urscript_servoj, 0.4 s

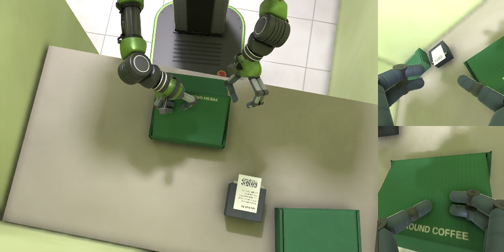R joints -11 -3 97 52 -74 88, 499 -33 152, 27 23 -93, 4 -97 -23, 26, tips 0 -22 129, 12 21 131, -12 20 130. L joints -3 -23 123 26 -70 30, 490 164 242, 89 1 -47, -33 -69 -64, 48, tips 0 33 129, 12 -32 131, -12 -32 131. Torso joints 767. Base. Camera 777 32 1383, -18 -2 -98, -9 100 0
servoj([-0.1850, -0.0448, 1.7003, 0.9039, -1.2829, 1.5443]) # right
rq_move(203) # right
set_thumb([0.000, -0.022, 0.129]) # right
set_index([0.012, 0.021, 0.131]) # right
set_middle([-0.012, 0.020, 0.130]) # right
servoj([-0.0457, -0.3941, 2.1412, 0.4549, -1.2183, 0.5167]) # left
rq_move(158) # left
set_thumb([0.000, 0.033, 0.129]) # left
set_index([0.012, -0.032, 0.131]) # left
set_middle([-0.012, -0.032, 0.131]) # left
set_torso([0.767])
set_base([0.000, 0.000, 0.0000])

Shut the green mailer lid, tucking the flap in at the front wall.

servoj([-0.1846, -0.0453, 1.6974, 0.9069, -1.2805, 1.5410]) # right
rq_move(200) # right
set_index([0.012, 0.022, 0.131]) # right
set_middle([-0.012, 0.023, 0.131]) # right
servoj([-0.4268, -0.3493, 2.1829, 0.0940, -1.5566, 0.5988]) # left
set_middle([-0.012, -0.032, 0.130]) # left
set_base([0.000, 0.000, -0.0002])
